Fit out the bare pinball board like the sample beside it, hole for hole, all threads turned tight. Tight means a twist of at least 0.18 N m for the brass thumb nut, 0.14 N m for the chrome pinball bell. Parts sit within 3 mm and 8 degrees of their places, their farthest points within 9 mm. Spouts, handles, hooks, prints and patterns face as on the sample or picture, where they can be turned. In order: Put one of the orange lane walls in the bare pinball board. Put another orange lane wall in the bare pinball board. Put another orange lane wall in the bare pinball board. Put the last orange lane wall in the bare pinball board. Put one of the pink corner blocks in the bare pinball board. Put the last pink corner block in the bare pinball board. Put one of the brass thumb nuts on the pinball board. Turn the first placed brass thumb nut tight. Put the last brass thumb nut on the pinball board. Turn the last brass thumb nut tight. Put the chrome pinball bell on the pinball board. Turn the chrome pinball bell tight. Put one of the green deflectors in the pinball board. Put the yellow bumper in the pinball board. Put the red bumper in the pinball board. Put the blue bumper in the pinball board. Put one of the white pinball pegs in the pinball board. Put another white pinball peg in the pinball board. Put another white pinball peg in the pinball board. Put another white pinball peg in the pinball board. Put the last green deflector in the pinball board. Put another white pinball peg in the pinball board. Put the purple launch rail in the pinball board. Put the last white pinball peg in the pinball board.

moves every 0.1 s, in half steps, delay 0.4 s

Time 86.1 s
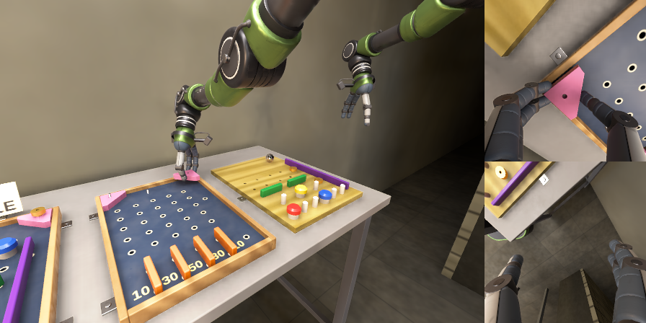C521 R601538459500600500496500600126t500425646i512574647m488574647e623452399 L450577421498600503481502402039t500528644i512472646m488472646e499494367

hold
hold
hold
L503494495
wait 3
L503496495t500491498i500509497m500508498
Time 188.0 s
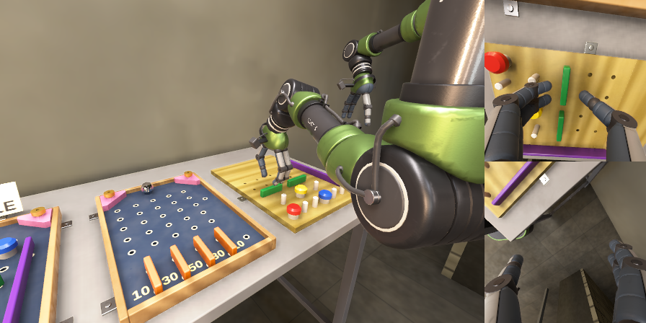C521 R601538459500600500496500600126t500425646i512574647m488574647e623453398 L517571400499600501443499582041t500530646i512471646m488471647e540529301

hold
hold
hold
hold
hold
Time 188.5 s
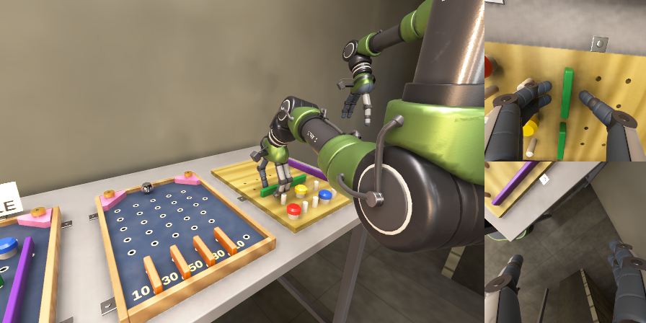C521 R601538459500600500496500600126t500425646i512574647m488574647e623453398 L517579400499600500443499582041t500530646i512471646m488471647e540529300

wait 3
L499498502t500494500i500504501m500505500
L499500504498498499500
Lt500494500i500505500m500505500
Lt500494500i500506500m500505500
Lt500494500i500506500m500505500
Lt500494500i500505500m500505500
Lt500494500i500506500m500505500
Lt500494500i500506500m500505500
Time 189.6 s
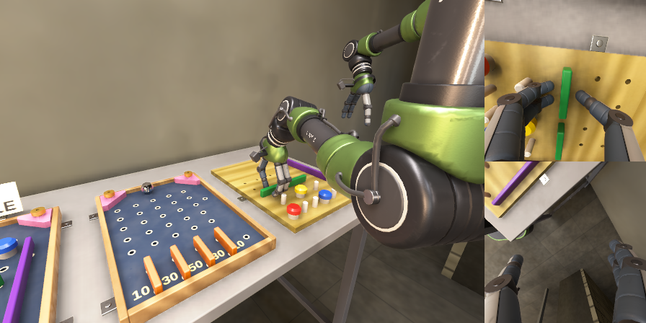C521 R601538459500600500496500600126t500425646i512574647m488574647e623453398 L517580401500600500443500582031t500524646i512475647m488476647e540529301

Lt500494500i500506500m500505500
Lt500495500i500506500m500505500
Li500506500m500505500
L501496498t500498499i500502499m500501499
L501490498t500490496i500507497m500506498
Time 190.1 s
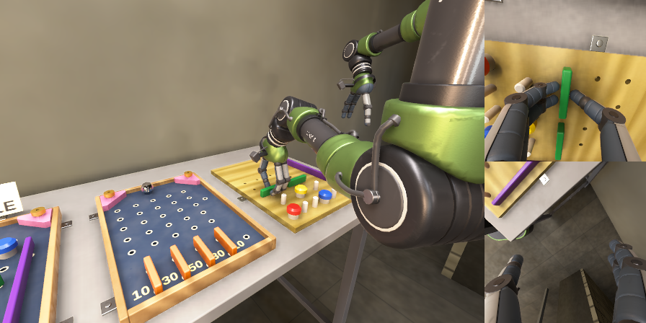C521 R601538459500600500496500600126t500425646i512574647m488574647e623453398 L517579401500600500443500582015t500515646i512484647m488483647e540529301

L501482498t500483491i500512494m500511495
L500460497t500481491i500514494m500513495
L496438495500498500500t500482491i500515494m500514494
L480426486501492498500t500481490i500517492m500517493
L462430473498482499500t500480490i500518492
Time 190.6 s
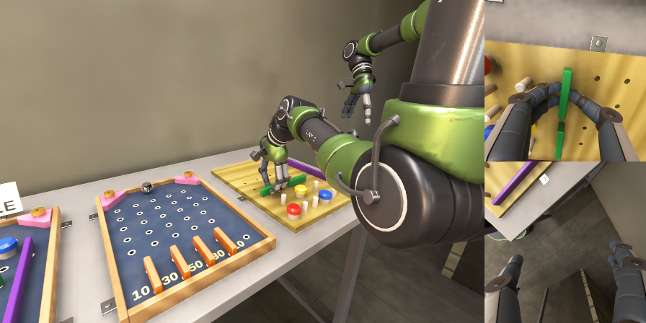C521 R601538459500600500496500600126t500425646i512574647m488574647e623453398 L517579401500600500443500582009t500512646i512487647m488486647e540529301

L438452456498472499500m500518493
L420474443497462498500t500479489i500519492m500518492
L407490434497458498500
L402496431497454498500
L400498430498454499500
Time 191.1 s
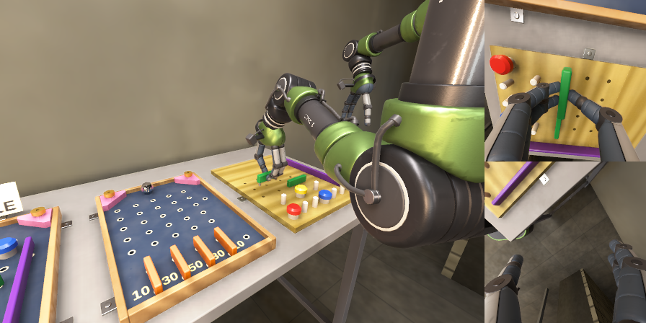C521 R601538459500600500496500600126t500425646i512574647m488574647e623453398 L513566398501600500437501578007t500511645i512487647m488486646e540529301

L400500430498454499500
L401498432498454499500
L403500433497454498500
L407508437497456498500
L418520442498462499500
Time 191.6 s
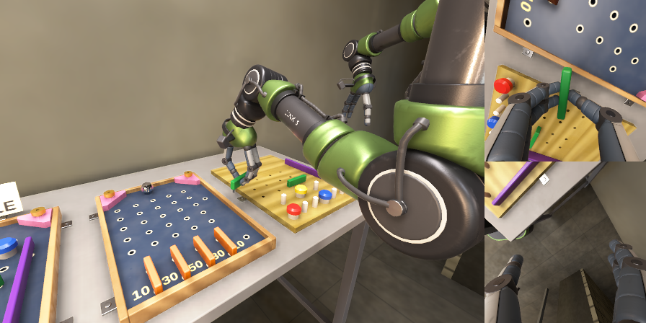C521 R601538459500600500496500600126t500425646i512574647m488574647e623453398 L492564384503600499415504553007t500510645i512487647m488486646e541529300

L441538458497472500500
L465552473499484502500
L486548488499492502500
L497534493
L501516498
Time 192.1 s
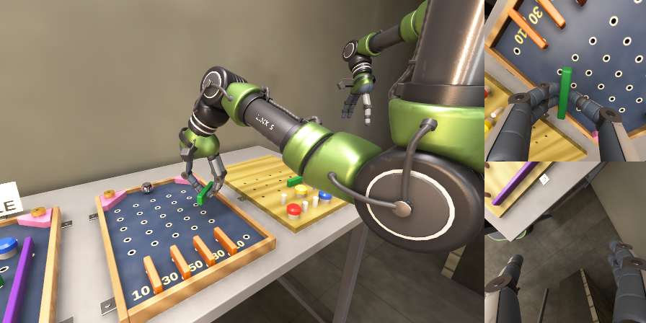C521 R601538459500600500496500600126t500425646i512574647m488574647e623453398 L473565371506600499403506525007t500510645i512487647m488486646e541529303

hold
L501500498t500480490
hold
hold
L501500498
